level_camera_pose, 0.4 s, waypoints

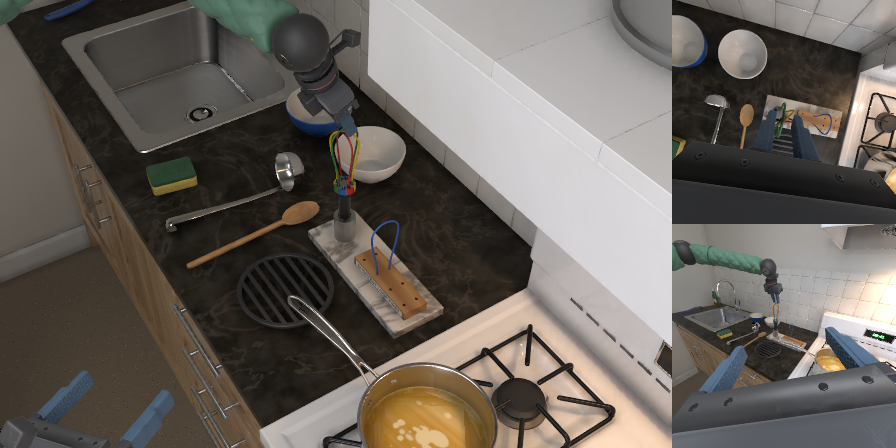R -244 791 521, 45 10 89, 87 -28 -41, 110. L 10 903 1140, 33 92 21, 53 0 -85, 22. Camera 1192, 0 71 70, 100 1 0
R439698380545510589587472459110 L502726535533592521553500415022

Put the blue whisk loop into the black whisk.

L503722531
